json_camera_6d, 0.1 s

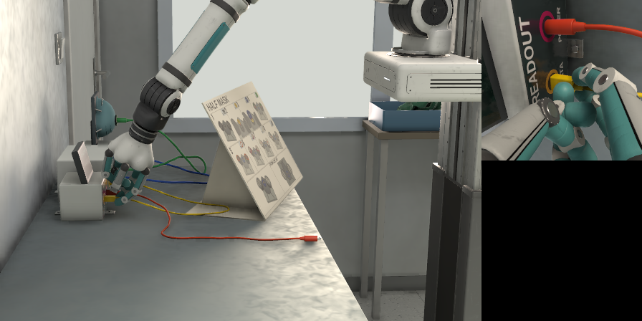R -287 73 1761, -47 83 30, 49 53 -69, 27, tips 0 32 91, 22 0 150, 14 16 150, 8 -8 129, 18 4 106. Base. Camera 515, 1 -98 -22
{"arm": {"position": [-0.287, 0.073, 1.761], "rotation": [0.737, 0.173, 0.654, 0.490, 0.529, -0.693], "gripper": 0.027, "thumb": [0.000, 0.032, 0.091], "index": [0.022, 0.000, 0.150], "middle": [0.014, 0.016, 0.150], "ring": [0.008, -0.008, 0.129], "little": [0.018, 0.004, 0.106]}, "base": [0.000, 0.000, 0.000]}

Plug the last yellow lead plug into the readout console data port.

{"arm": {"position": [-0.299, 0.069, 1.758], "rotation": [0.727, 0.192, 0.660, 0.486, 0.534, -0.691], "gripper": 0.012, "thumb": [0.000, 0.028, 0.100], "index": [0.003, -0.001, 0.143], "middle": [0.004, 0.003, 0.143], "ring": [0.012, -0.016, 0.119], "little": [0.022, 0.007, 0.097]}, "base": [0.000, 0.000, 0.000]}
